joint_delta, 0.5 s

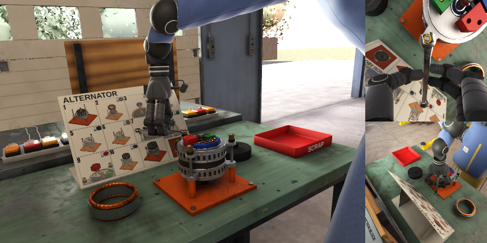R joints 134 5 -112 95 -64 44 45, 672 169 959, -4 5 -100, -74 67 6, 8, tips 0 -16 158, 15 14 159, -15 14 159. Torso joints 398. Base. Camera -76 459 1207, 87 -42 -26, -45 -89 -6

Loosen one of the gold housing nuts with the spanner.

R519484491513524516348492t500510496i500490495m500490494 B500500500
